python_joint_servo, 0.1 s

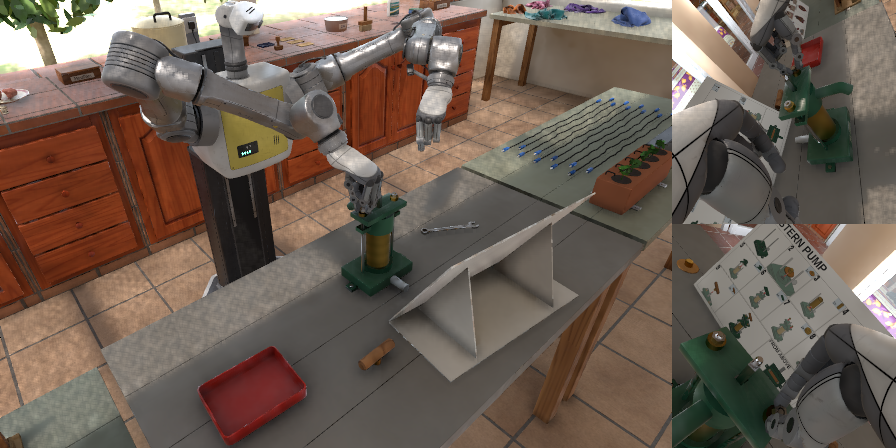R joints 124 54 -114 115 78 -43 74, 656 -63 222, 0 -1 -100, 94 34 0, 0, tips 17 39 134, 17 63 136, 7 48 68, -11 46 61. L joints 104 79 -83 113 118 -54 -7, 603 202 264, 0 -1 -100, -49 87 -1, 14, tips 16 -30 122, 18 -72 124, 7 -47 80, -11 -44 71. Torso joints 595. Base. Camera 1269 -653 765, -63 53 -57, 65 76 -3
right.servo_j([2.162, 0.944, -1.997, 2.015, 1.360, -0.744, 1.299])
right.gripper.move(0.000)
right.move_thumb(0.017, 0.039, 0.134)
right.move_index(0.017, 0.063, 0.136)
right.move_middle(0.007, 0.048, 0.068)
right.move_ring(-0.011, 0.046, 0.061)
left.servo_j([1.817, 1.375, -1.449, 1.973, 2.066, -0.937, -0.124])
left.gripper.move(0.014)
left.move_thumb(0.016, -0.030, 0.122)
left.move_index(0.018, -0.072, 0.124)
left.move_middle(0.007, -0.047, 0.080)
left.move_ring(-0.011, -0.044, 0.071)
torso.move(0.595)
base.move(0.000, 0.000, 0.000)

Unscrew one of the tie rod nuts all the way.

right.servo_j([2.084, 0.995, -1.897, 1.936, 1.676, -0.601, 0.632])
right.move_thumb(0.018, 0.052, 0.130)
right.move_index(0.019, 0.048, 0.130)
right.move_ring(-0.011, 0.047, 0.060)
left.servo_j([1.818, 1.375, -1.449, 1.971, 2.067, -0.940, -0.125])
left.move_index(0.017, -0.072, 0.124)
left.move_middle(0.007, -0.047, 0.079)
base.move(0.000, 0.000, -0.001)
